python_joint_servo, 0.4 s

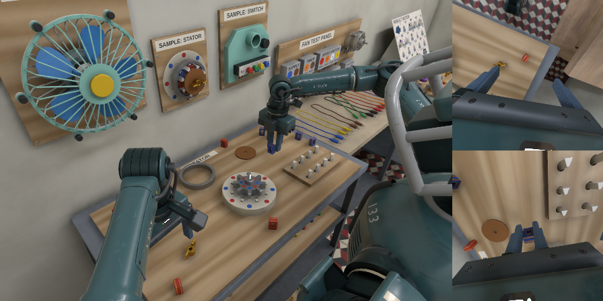R joints 114 32 -114 84 -68 83 -49, 522 -179 83, -1 0 -100, -100 -8 1, 21. L joints 146 68 -127 114 -66 97 -131, 369 330 158, -1 0 -100, -14 99 0, 110. Torso joints 294. Base. Camera 39 463 642, 60 -54 -59, -67 -74 -1
right.servo_j([1.994, 0.564, -1.991, 1.459, -1.190, 1.442, -0.857])
right.gripper.move(0.021)
left.servo_j([2.544, 1.186, -2.218, 1.986, -1.158, 1.699, -2.284])
left.gripper.move(0.110)
torso.move(0.294)
base.move(0.000, 0.000, 0.000)

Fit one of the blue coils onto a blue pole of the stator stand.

right.servo_j([1.948, 0.347, -1.896, 1.352, -1.171, 1.474, -1.256])
right.gripper.move(0.001)
left.servo_j([2.544, 1.186, -2.218, 1.987, -1.158, 1.698, -2.284])
